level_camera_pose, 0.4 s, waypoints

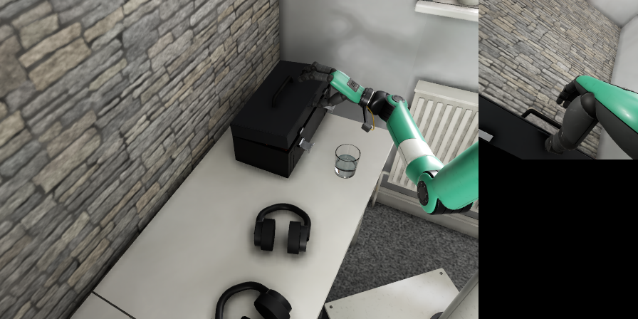R 164 798 1025, -79 43 44, -38 -90 21, 83, tips 21 2 153, 30 106 155, 6 106 154. Camera 1035, -6 74 67, 100 9 0
R541699506421543544462410521083t500500500i500500500m500500500

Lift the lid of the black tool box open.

R540692507421542544463409520069t501515500
